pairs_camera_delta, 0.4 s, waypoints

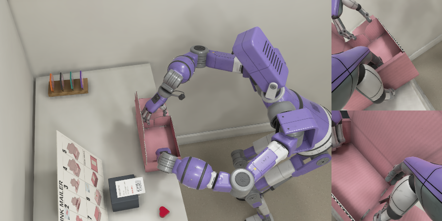R -44 36 1908, 4 62 78, -88 40 -27, 72, tips 14 3 125, 21 90 125, 4 90 125, -12 89 121. L 1 242 1816, -2 62 78, 16 78 -61, 26, tips 15 -30 123, 21 -71 124, 4 -71 125, -13 -71 121. Base. Camera 1559, 1 -65 -76

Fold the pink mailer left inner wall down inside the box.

R: position x=+0 y=+7 z=+9 rotation rx=-0.1 ry=+0.5 rz=-0.2 grip=+1 thumb thumb_x=+3 thumb_y=+1 thumb_z=+0 index index_x=+0 index_y=+0 index_z=+0 middle middle_x=+0 middle_y=+0 middle_z=+0 ring ring_x=-1 ring_y=+8 ring_z=+0 | L: position x=-3 y=+2 z=+1 rotation rx=+0.3 ry=+0.3 rz=-0.2 grip=-21 thumb thumb_x=+3 thumb_y=-31 thumb_z=-13 index index_x=-1 index_y=+15 index_z=-4 middle middle_x=+0 middle_y=+8 middle_z=-2 ring ring_x=+1 ring_y=+4 ring_z=-1 | base forward=+0 left=+0 turn_left=+0.0
